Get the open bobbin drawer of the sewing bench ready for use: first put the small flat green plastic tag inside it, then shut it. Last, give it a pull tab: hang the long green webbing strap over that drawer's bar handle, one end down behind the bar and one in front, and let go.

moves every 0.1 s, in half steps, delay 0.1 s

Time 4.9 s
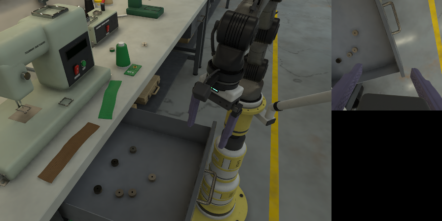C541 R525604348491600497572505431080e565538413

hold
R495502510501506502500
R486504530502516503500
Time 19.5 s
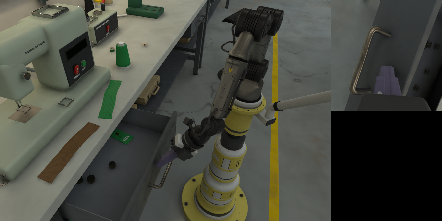C541 R491671377436577501423436501000e555564411

R401498535
R403498534500502504500
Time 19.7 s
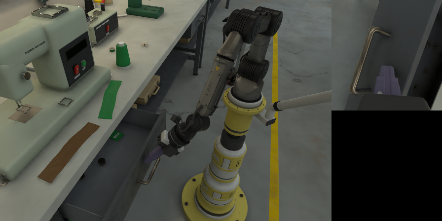C541 R480671381435576501424435502000e549566413

R406498532500504504500
R414500529500502504500
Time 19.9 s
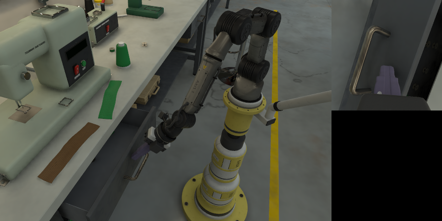C541 R470671385434576502424434502000e543568415

R428500525
R444498519
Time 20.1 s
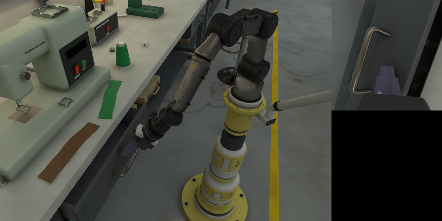C541 R460671388434575502425434503000e539569416

R459498514
R470498509
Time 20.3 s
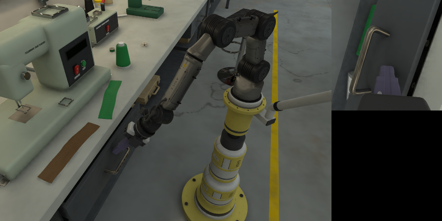C541 R455671390434575502425434502000e536570417

R478498507501502502500
R484498505
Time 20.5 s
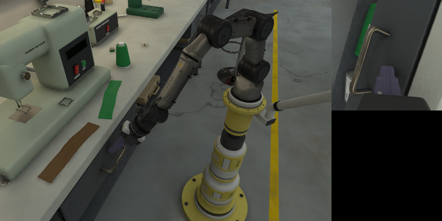C541 R452671391434575502425434502000e534571417

R488498503
R489498502
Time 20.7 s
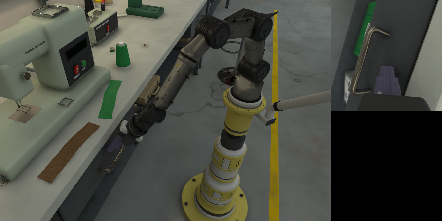C541 R451671391433575503425433503000e534571417

R491498504
R492498503
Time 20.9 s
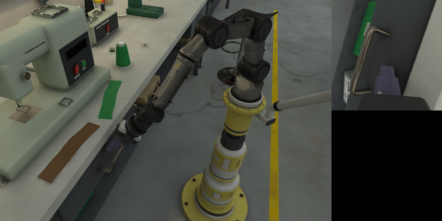C541 R450671392434575503425433503000e533571417

hold
hold
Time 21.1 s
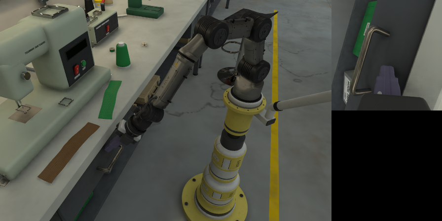C541 R450671392434575503425434503000e533571417

R518488498494508502500
R543474496487514501500
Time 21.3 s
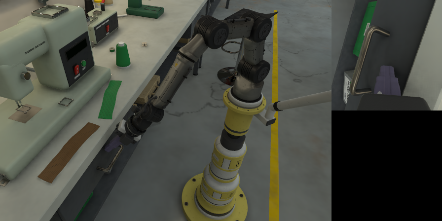C541 R451670392433574503426433506000e534570417

R554466496481520500500
R546456501477526498510
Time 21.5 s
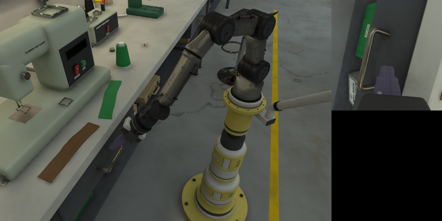C541 R457666391433574503427434516000e540566418

R532452506475526497508
R518450510476526499511
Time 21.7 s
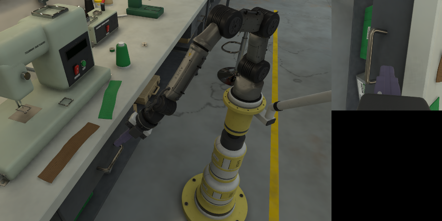C541 R461660392434575502429436530007e544562421

R510450512477526498500
R506450513477526498505
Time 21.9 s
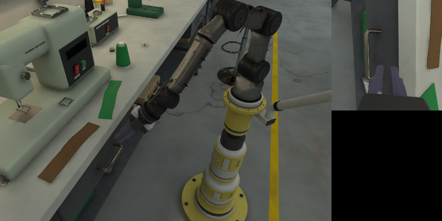C541 R462655393434575502432440542011e547558423

R504450514476528499500
R504450514476528499506
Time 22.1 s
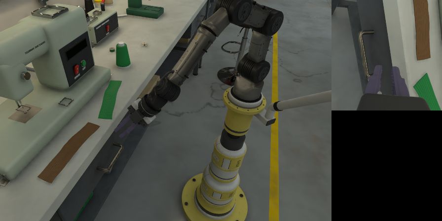C541 R462649395435576502437445555015e549554425

R501452516476526499500
R497458521477526498504
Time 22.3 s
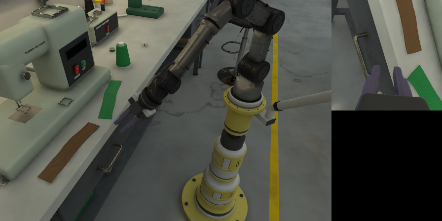C541 R463644396435576501443451566021e551551428

R492464524477528498500
R487468525476528499503
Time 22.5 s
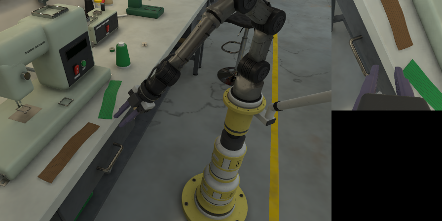C541 R462640399436577501450457575025e552549430

R481474529476526499500
R477482534477526498505
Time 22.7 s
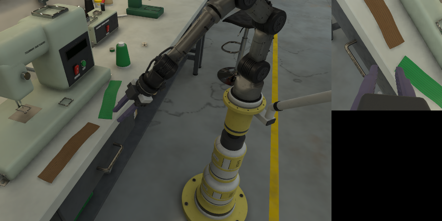C541 R460637402436577500458465584028e552547432

R473490539477528498500
R468494539478528500503
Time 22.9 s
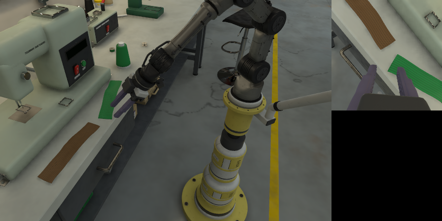C541 R457635406437578500467473591033e551547434

R468500539478526500500
R471506536477526498500
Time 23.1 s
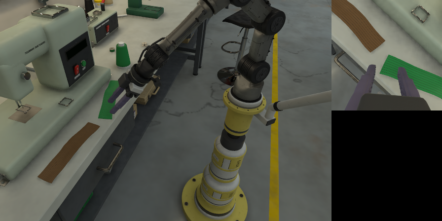C541 R453635411437578500476481595036e549547435

R472518530477528498500
R476528525478526500500
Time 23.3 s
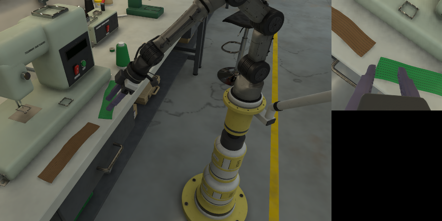C541 R450637414438578499487490599036e546548436

R481528519483520499500
R487520513488514500500
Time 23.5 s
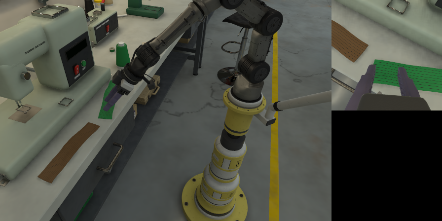C541 R448640416438579499495497600036e544550436

R493510507493508500500
hold
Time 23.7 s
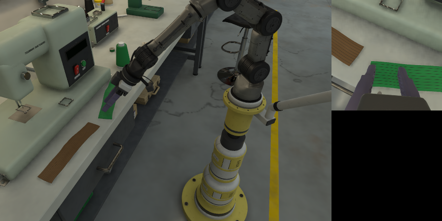C541 R447642417438578499498500600036e543551437

hold
hold
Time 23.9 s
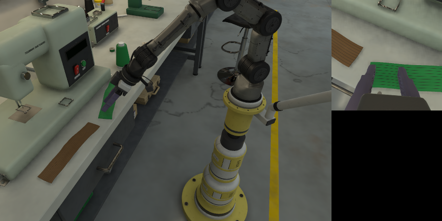C541 R447642417438579499498500600036e543551437

R497518499
R494534499502502499500
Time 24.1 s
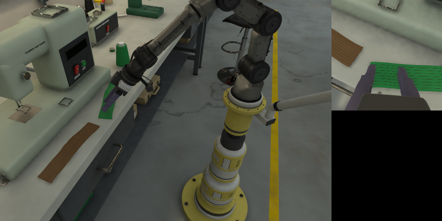C541 R447643417438579499498500600036e542552437

R496534498
R499522498
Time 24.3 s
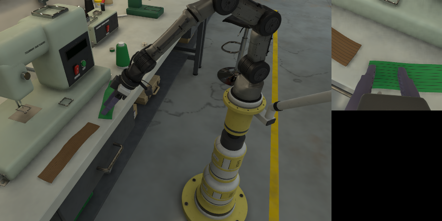C541 R446647417439579500499500600036e541555436

R500510500
R501506502
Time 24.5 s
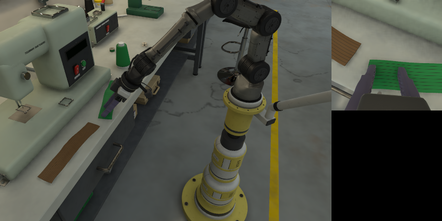C541 R446648417438579499499500600036e541555436

R500506500500500500500
R500506500500500500492
hold
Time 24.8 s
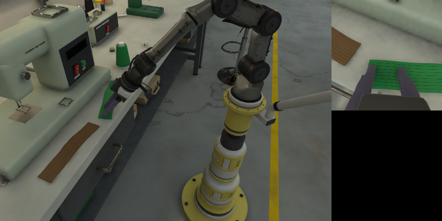C541 R446648417438578499499500600036e541556436

hold
R501506502502500499492
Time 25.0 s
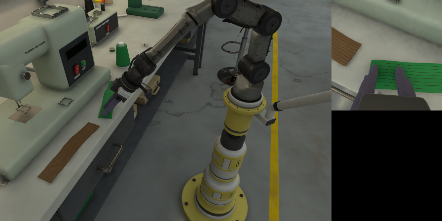C541 R446648417438578499499500600028e541556436

hold
R503506501502500499492
